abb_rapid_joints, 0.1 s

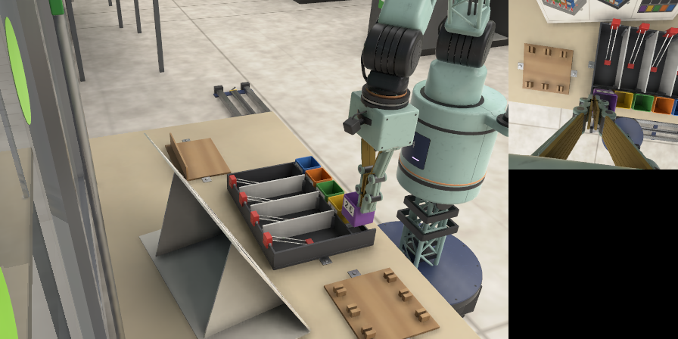R joints -37 34 108 0 38 37, 612 434 125, 0 0 -100, 0 -100 0, 2. Torso joints 123. Camera 1158 1164 754, -30 -79 -53, -94 35 1
MoveAbsJ [-36.7,33.9,107.9,-0.1,38.1,36.9], vmax, fine, tool0;
g_MoveTo 1.6;
Set_torso [122.5];

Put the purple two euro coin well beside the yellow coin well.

MoveAbsJ [-36.7,35.4,108.4,-0.2,36.1,36.9], vmax, fine, tool0;
g_MoveTo 0.0;
